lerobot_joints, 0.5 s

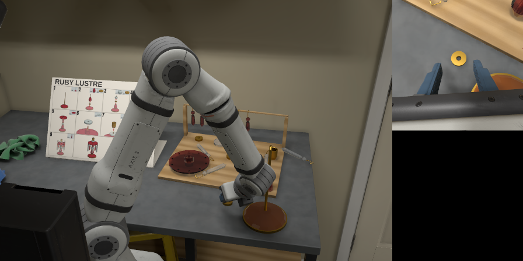R joints 61 21 131 63 49 36, 393 -261 876, 58 33 -74, 51 -86 1, 50. Torso joints 426. Camera -516 -348 1607, 85 18 -49, 20 -98 -2
{"j1.pos": 60.5, "j2.pos": 21.1, "j3.pos": 131.3, "j4.pos": 63.4, "j5.pos": 49.2, "j6.pos": 36.1, "grip.pos": 46, "t1.pos": 425.6}

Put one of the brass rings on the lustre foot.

{"j1.pos": 56.3, "j2.pos": 25.6, "j3.pos": 131.3, "j4.pos": 70.4, "j5.pos": 45.7, "j6.pos": 31.5, "grip.pos": 46, "t1.pos": 425.7}
